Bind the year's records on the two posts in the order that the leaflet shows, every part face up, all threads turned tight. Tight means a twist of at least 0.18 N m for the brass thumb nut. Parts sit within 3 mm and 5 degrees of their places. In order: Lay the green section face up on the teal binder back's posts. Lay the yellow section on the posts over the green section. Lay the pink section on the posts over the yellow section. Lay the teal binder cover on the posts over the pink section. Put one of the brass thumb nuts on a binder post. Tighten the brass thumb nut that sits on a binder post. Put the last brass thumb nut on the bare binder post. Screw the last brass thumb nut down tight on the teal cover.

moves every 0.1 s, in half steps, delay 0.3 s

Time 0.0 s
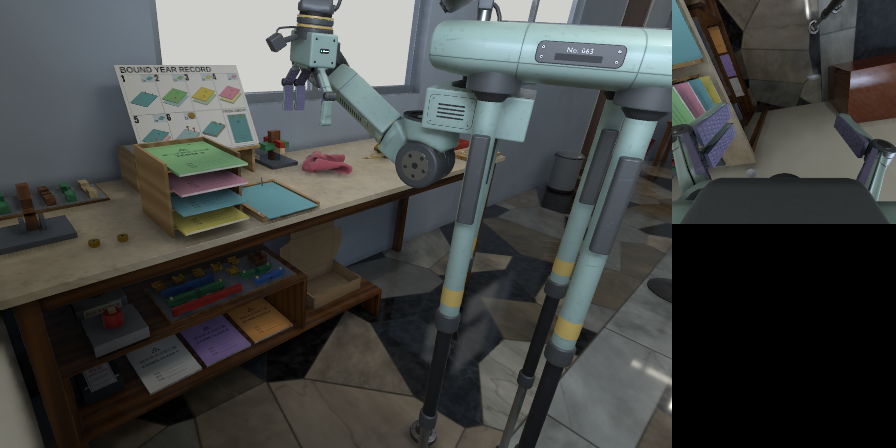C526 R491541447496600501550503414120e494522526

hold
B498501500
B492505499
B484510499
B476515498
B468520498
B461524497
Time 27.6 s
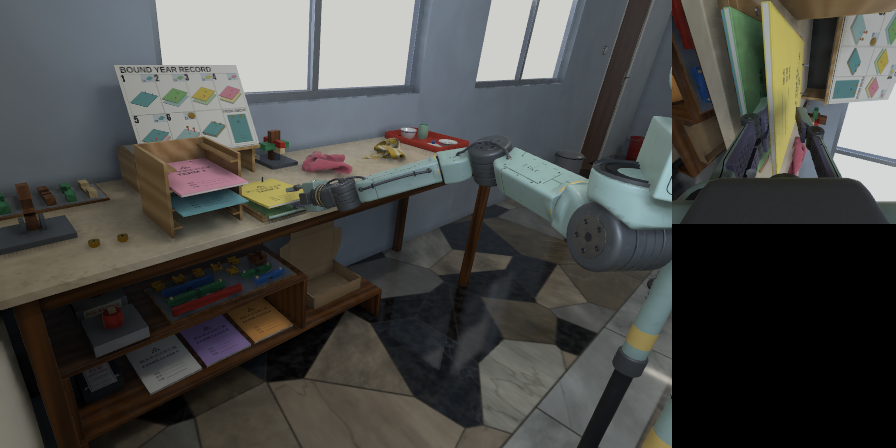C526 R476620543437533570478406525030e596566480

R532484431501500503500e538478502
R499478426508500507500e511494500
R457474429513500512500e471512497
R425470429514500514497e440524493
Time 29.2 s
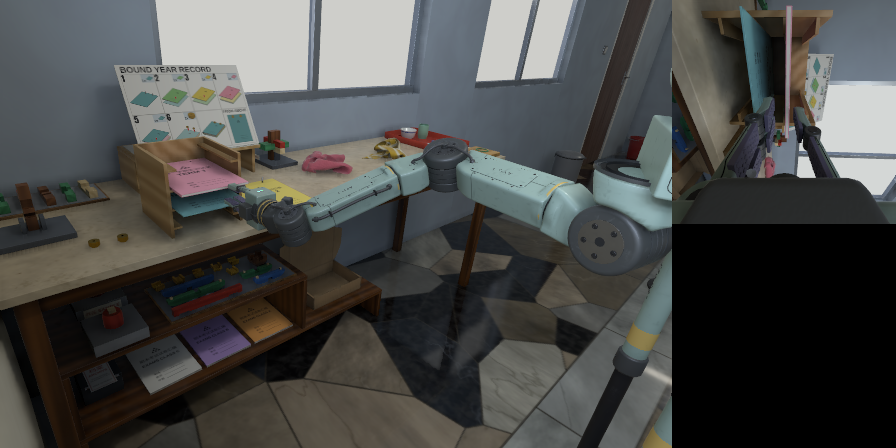C526 R444600492434504575498400503024e566567467

R467500540
R481500527
R492500514
hold
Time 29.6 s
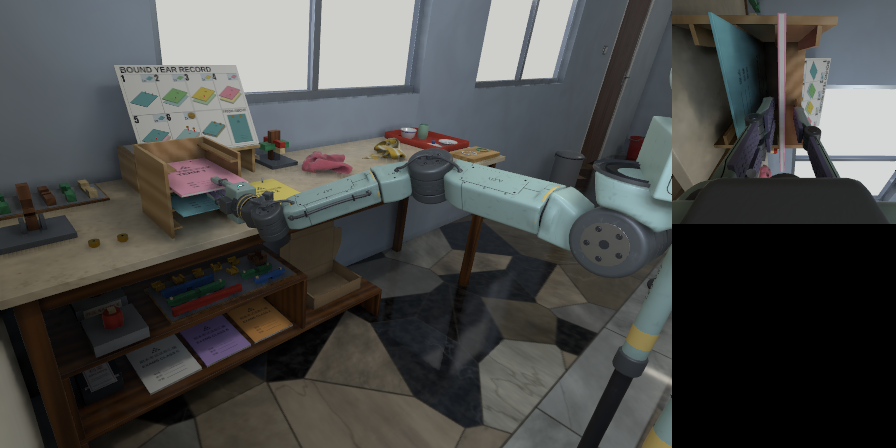C526 R431599498434500575500400500024e557571460

R501500503
hold
hold
hold
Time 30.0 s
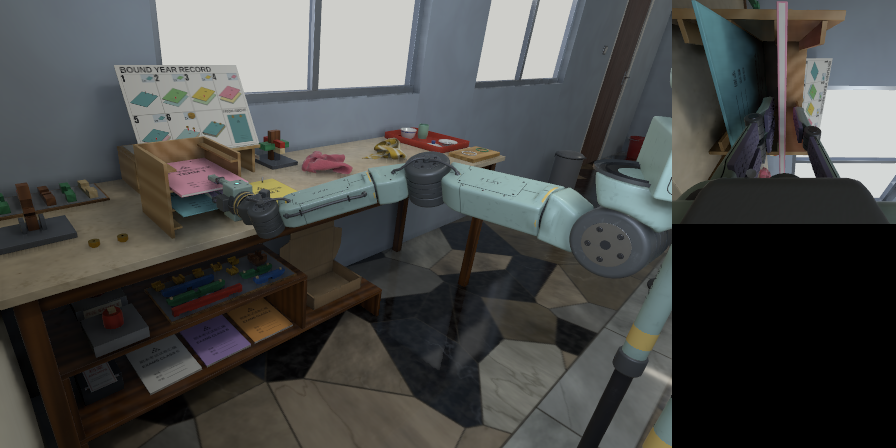C526 R428599501434500575500400500024e555573459

hold
R499502502
hold
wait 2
R501500498500500500476
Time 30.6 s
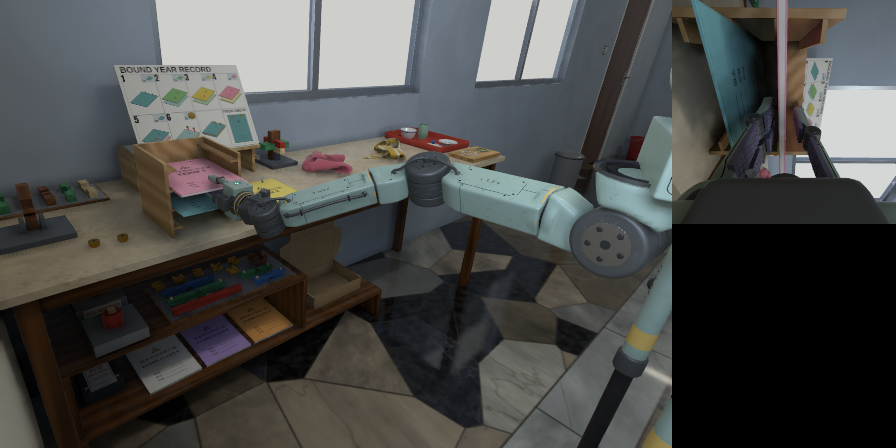C526 R428599502434500575500400500024e556573459

hold
hold
hold
hold
hold
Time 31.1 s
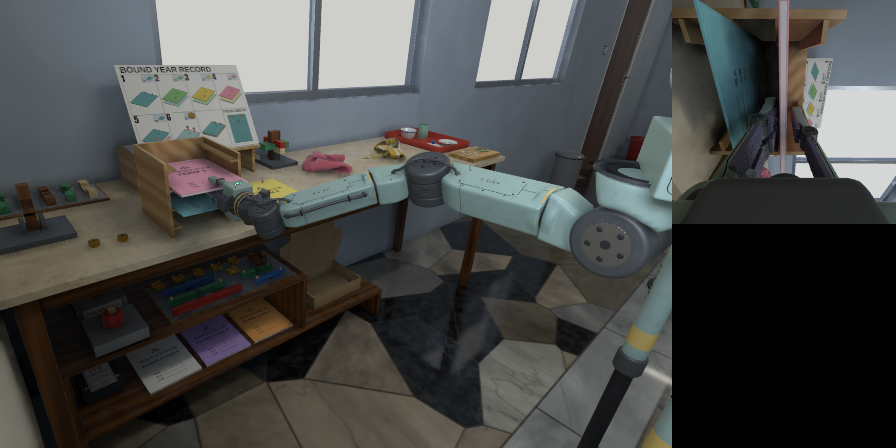C526 R429599502434500575500400500015e556573459

hold
hold
R500496500
R505482493501500503500e505486504
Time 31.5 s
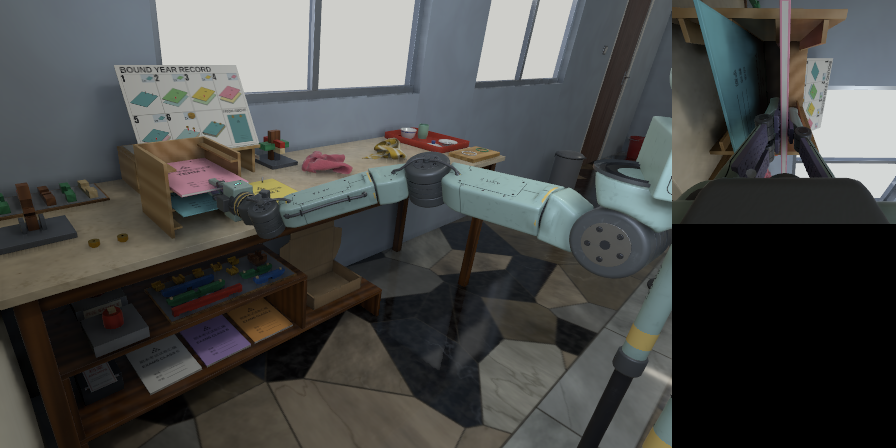C526 R429599502434500575500400500007e556573459

R515470484503500503500e512476513
R535472460e527470524
R556482441e537472530
R568492422e539476531
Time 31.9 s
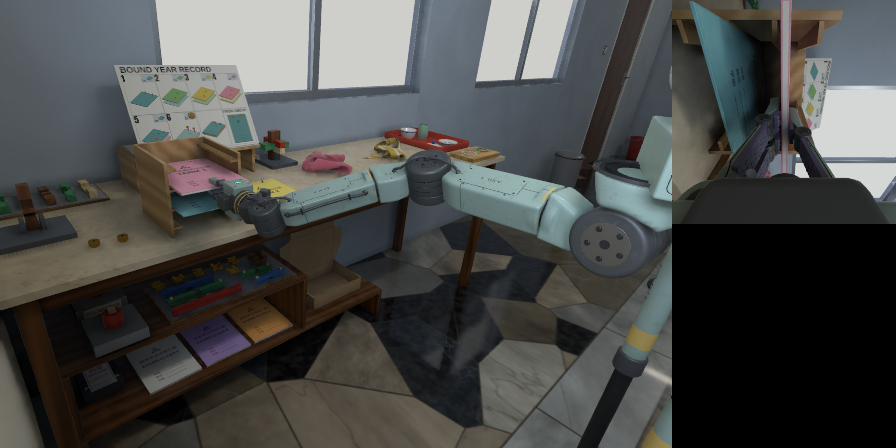C526 R429598501434500575500400500007e556572459

R571496419e535480525
R571494419503500503500e529484520
R574500418e526494517
R573498419e521492513
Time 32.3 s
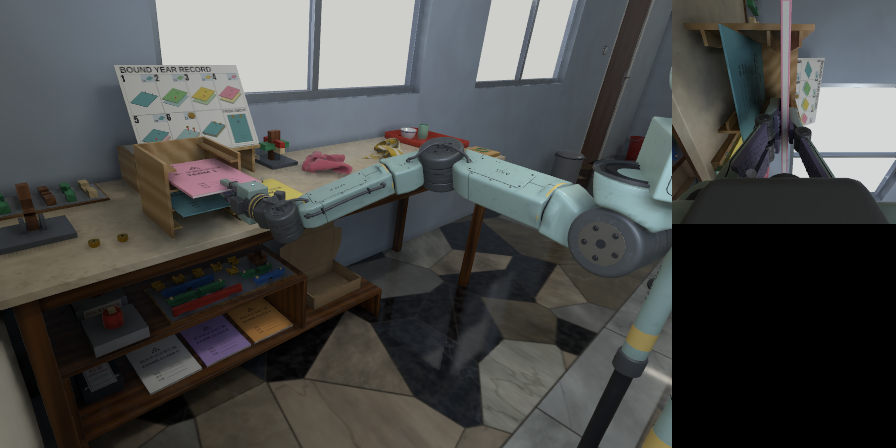C526 R441595488434499575500400499006e563566465

R572500417e514490508
R567496425
R564498433
R562498458
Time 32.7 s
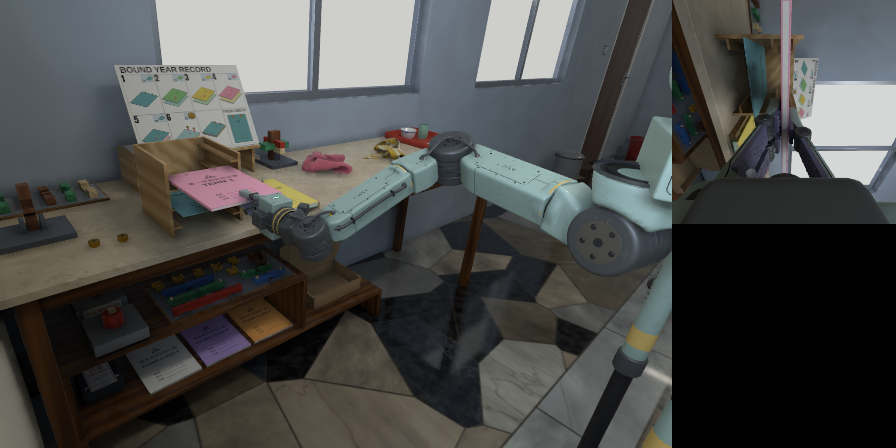C526 R456595470433499575501400499007e569563469

R562500484e528492516
R564498517e545486522
R565498541e563482530
R571498561e583480535
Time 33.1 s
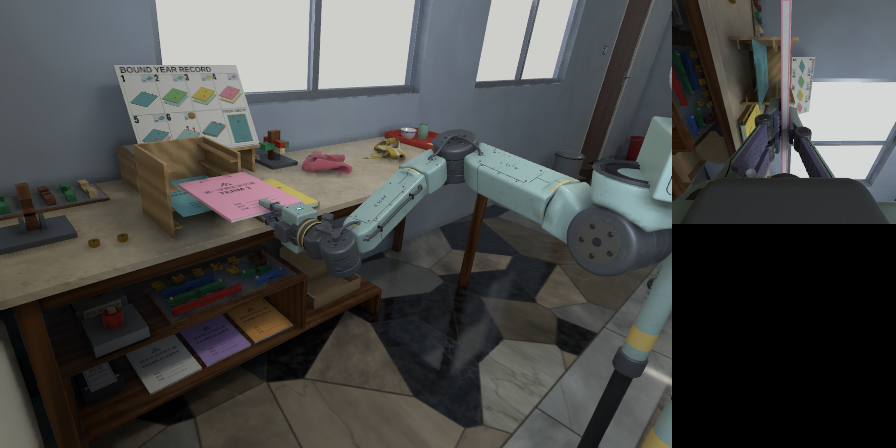C526 R470594459433499575501400499007e571562470

R579500571e596478534
R582500574e599476527
R582498574e602472519
R581498578e604474514
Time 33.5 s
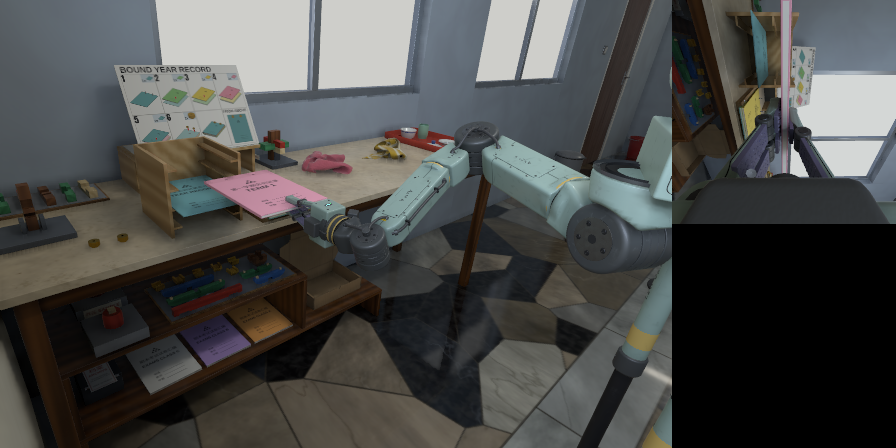C526 R484595468433499574501400499007e584558476

R576498578e601474506
R562504587e586478500
R541510596500502500500e568486497
R505514599e537496500
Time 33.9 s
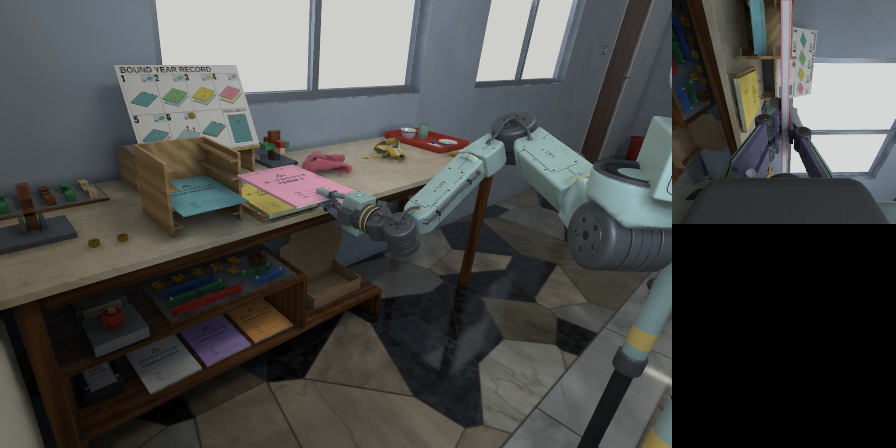C526 R501594484433498574501400499007e607553481

R478520599498502499500
R452522593498502499500
R435524586498502499500e458524507
R428524577498502499500e444526506
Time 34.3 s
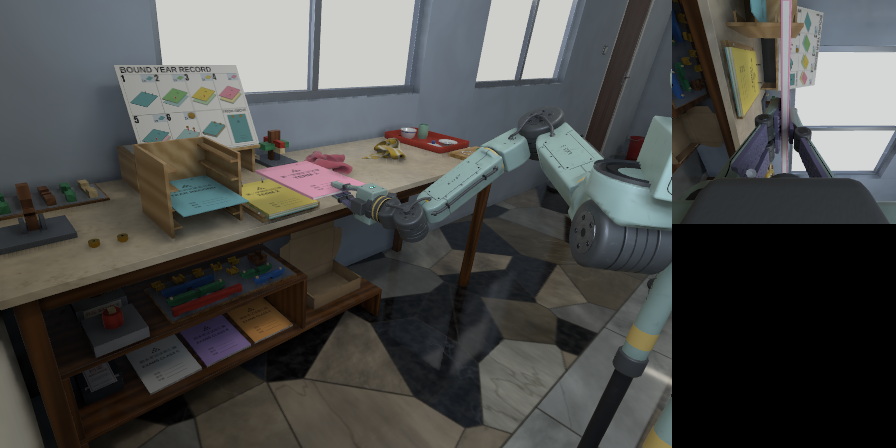C526 R507597504433499574500400499007e621549480

R425522580499502497500e438532503
R425524580499500497500e435532500
R429524575498500499500
R433520570498500499500
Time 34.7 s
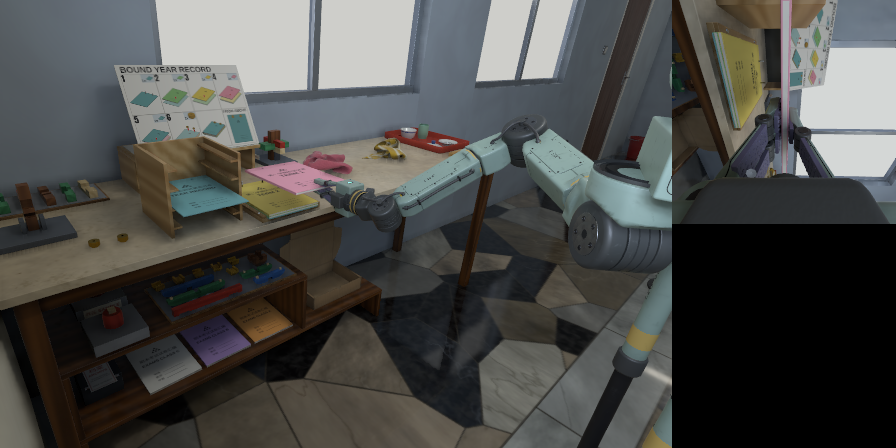C526 R494602522434502575499400502007e614554481

R441520562498502499500
R457522543
R473524524e471524493
R488522508
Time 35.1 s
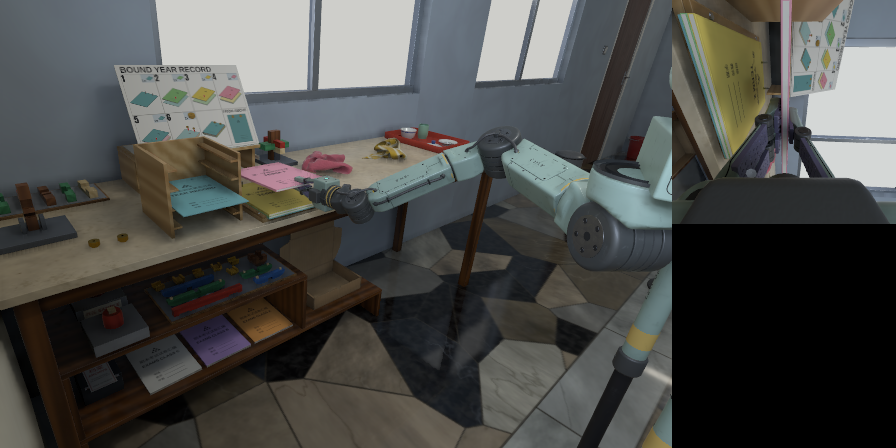C526 R480607539434505575497400504007e601561481

R494516500
R499514497
R499508497
hold
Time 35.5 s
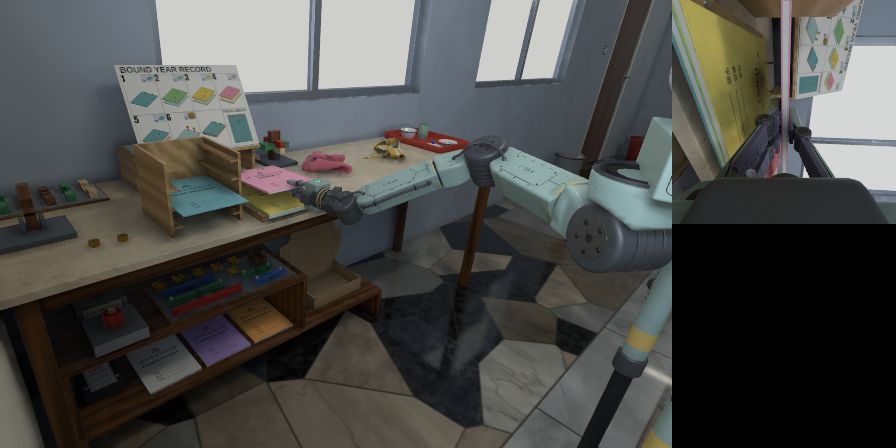C526 R475612544435506576496400504007e594566480

R500500500
hold
R500498500502498501500
hold
hold
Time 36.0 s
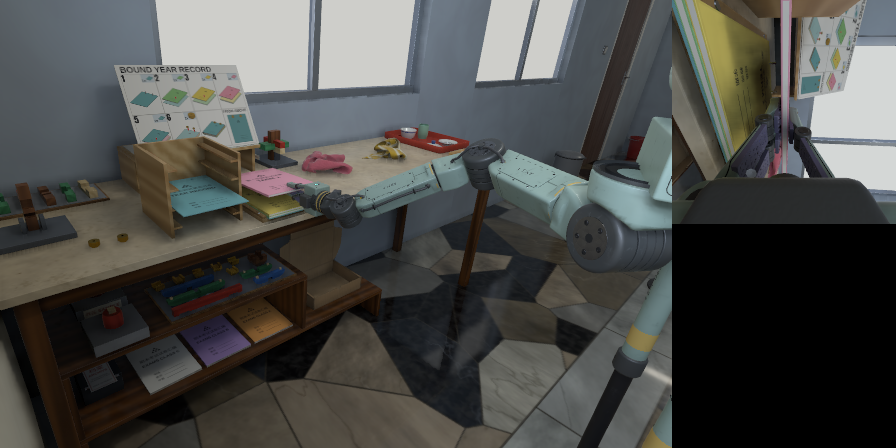C526 R475614543435506576496400504007e593568480

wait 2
R501504498
R501510496
R501516498
R500516500
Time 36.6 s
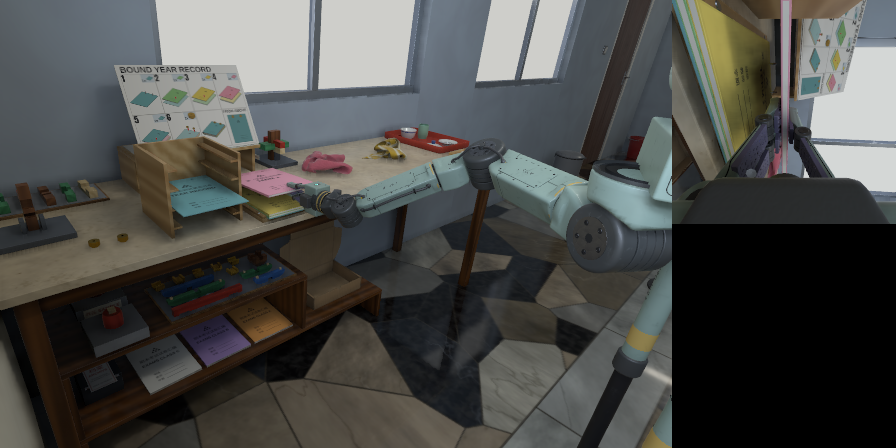C526 R475614543434506575496400504007e594568480

R500516500
R500516500
R500518500
R501516498
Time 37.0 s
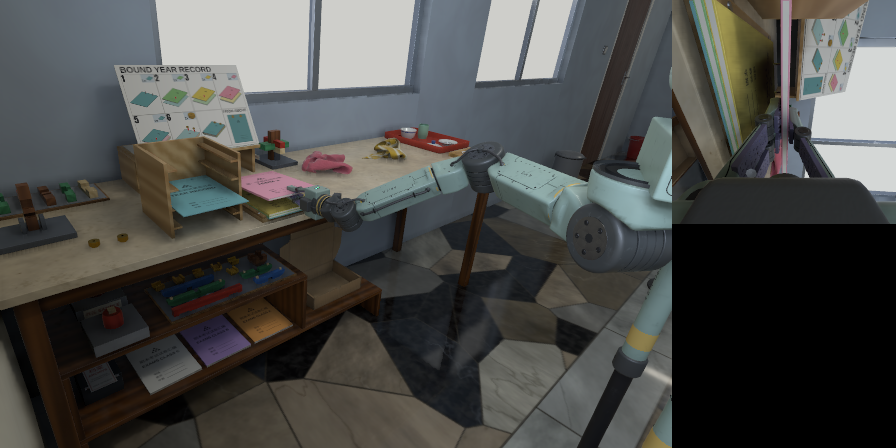C526 R475617543434506575496400504007e593571480

R501510498
hold
hold
hold
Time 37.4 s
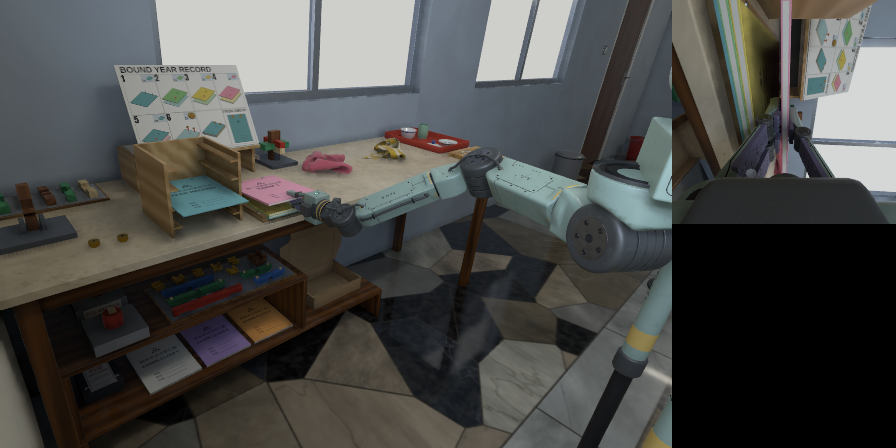C526 R475620543434506575496400504007e593574480

hold
hold
R500496500
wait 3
R500500500500500500510
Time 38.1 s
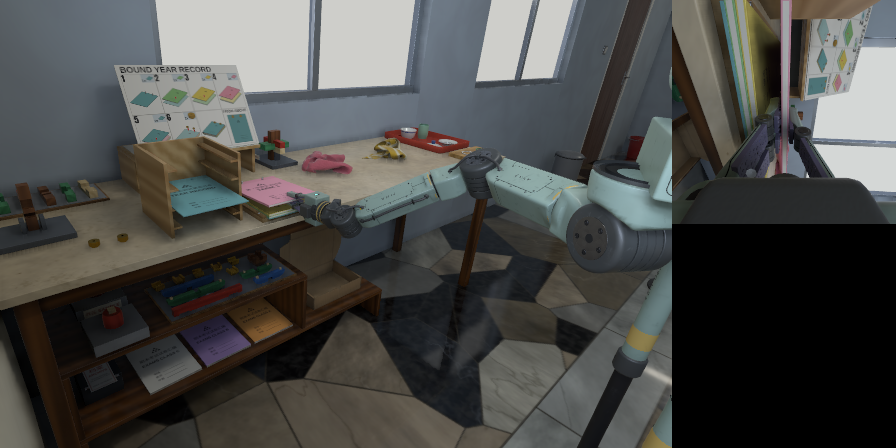C526 R475621543434506575496400504007e593574480

R501500498500500500509
hold
R500500500
R499496502493500495508e496480500
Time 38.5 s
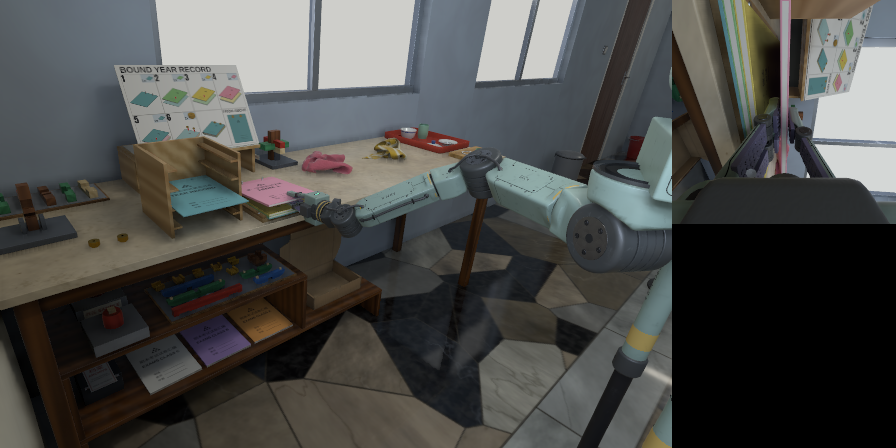C526 R475621543434506575496400504011e593574480

R497492503483500484500e494444498
R497486501473500476514
R501484498470500473500
R512488487471500475500
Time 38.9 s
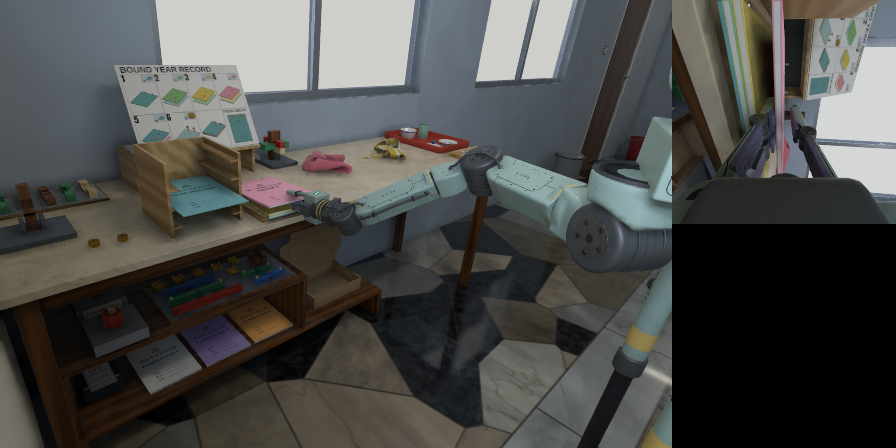C526 R475620543435510575493401508018e593572480

R525492471476500480500e512430492
R539496457483500484500e536458502
R545496451e554486511
R540492443498500499500e554496511
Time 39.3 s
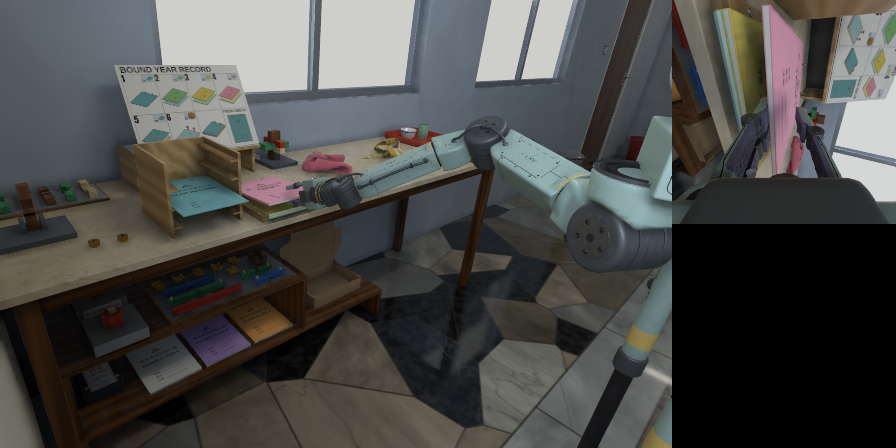C526 R476618541438536570476407527030e591555478

R527490433503500503500
R496490429508500507497
R457492429513500512500
R427496430516500515496e438538494
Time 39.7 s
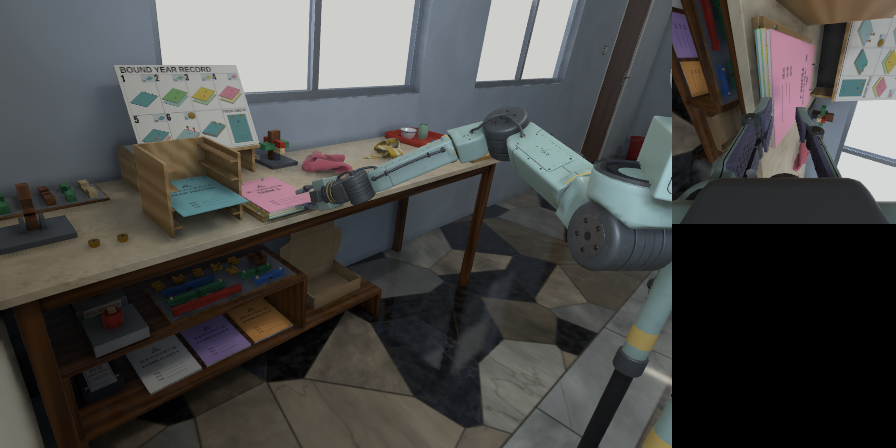C526 R485616530440542568472409531030e601550479

R418496430516500515500e421540488
R418494430516500515500e421542483
R420494431516500515500e418546478
R422496432518500514496e417544471
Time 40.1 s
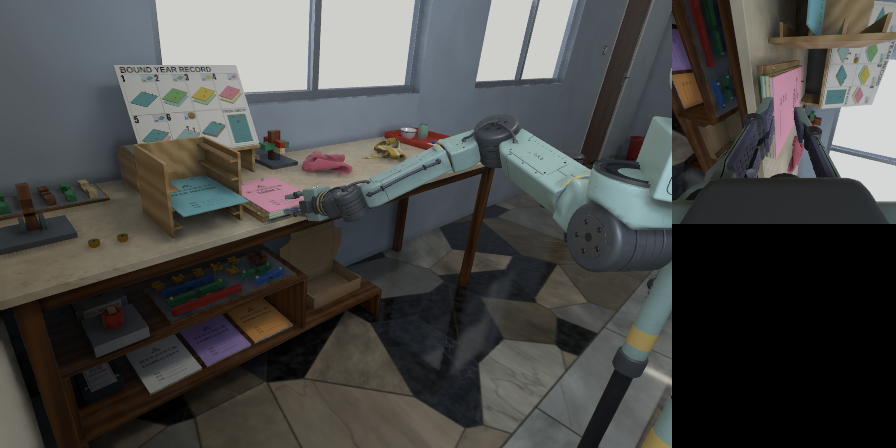C526 R475615516437531571480405523026e597554479

R421494429517500516500e415542464
R419494433516500515500e416542458
R415494442516500515500e418538452
R420496468513498512500
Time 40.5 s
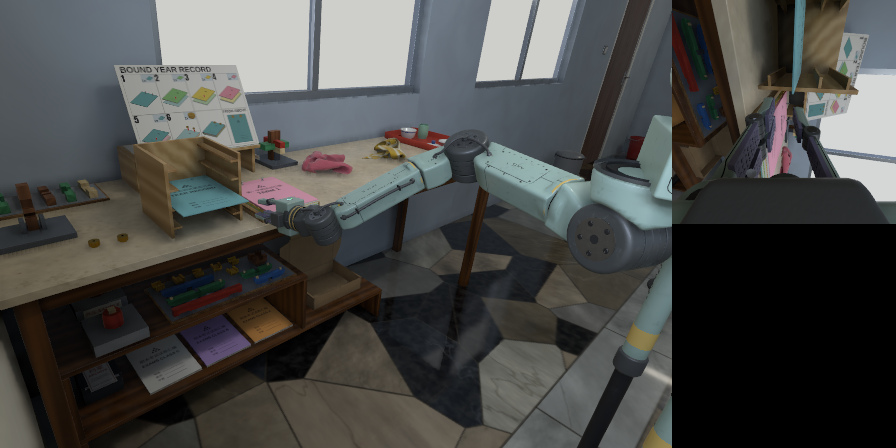C526 R458614501435516574489401512022e580563475

R423498497510498508500
R436498526
R444498542502500501500
R461498545
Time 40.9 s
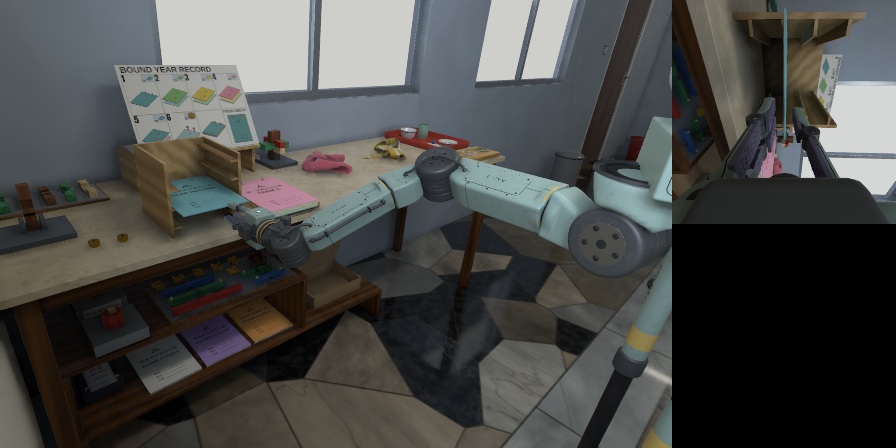C526 R441613492434502575499400502022e563571465

R469500539e477510478
R481500527
hold
R500500504
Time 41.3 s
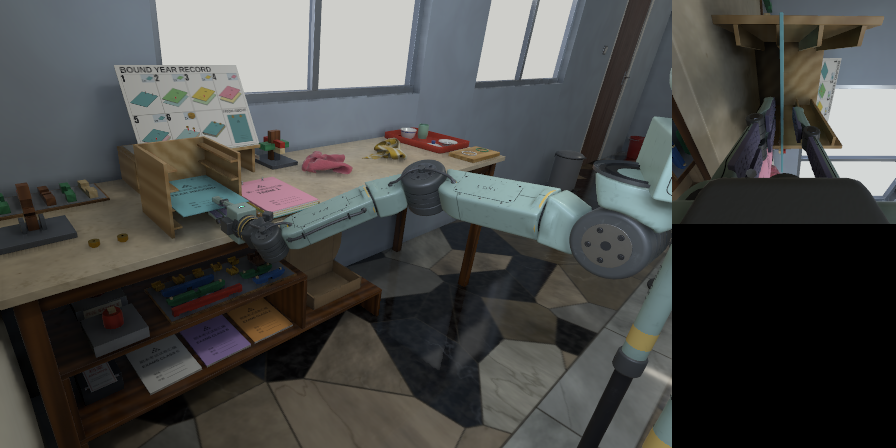C526 R431612498434500575500400500022e554577457

hold
hold
hold
hold
R499502502
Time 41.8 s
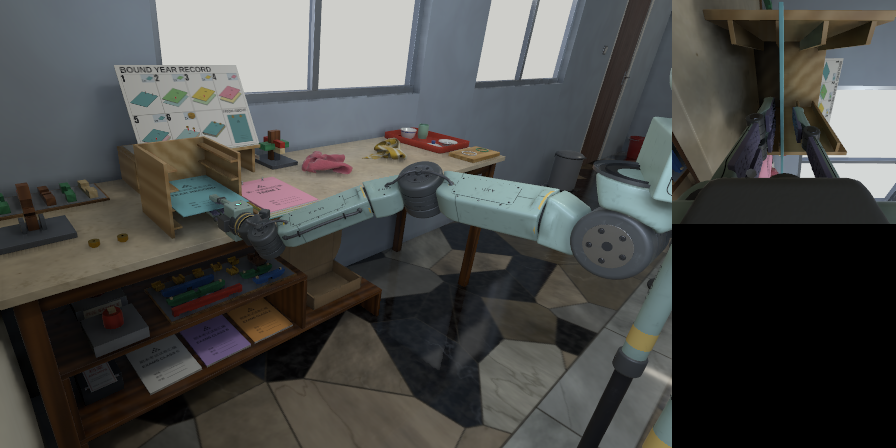C526 R428613501434500575500400500022e553578455

hold
hold
hold
R502500501500500500478
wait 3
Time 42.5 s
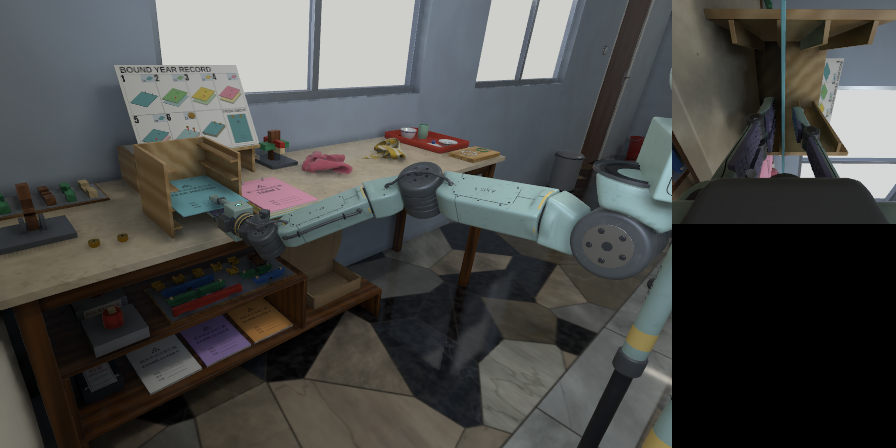C526 R428613502434500575500400500022e552578455

hold
hold
hold
hold
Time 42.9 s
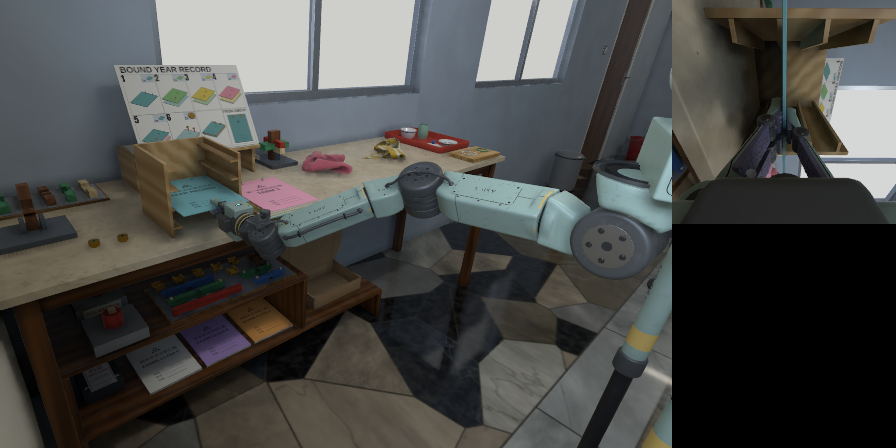C526 R429613502434500575500400500003e553578456

R500496500
R504482495502500501500
R512470486503500503500
R532472463
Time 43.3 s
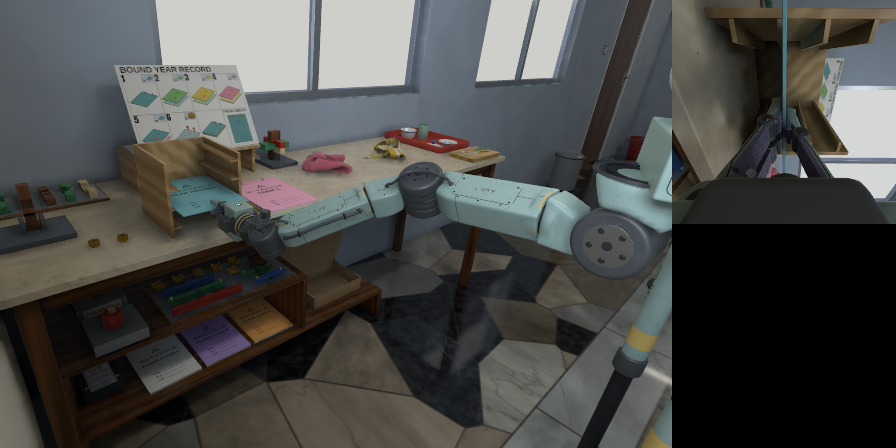C526 R429613502434500575500400500002e553578456

R552482439e534468533
R567490425e536466534
R571496421e533476526
R573500419e530482523
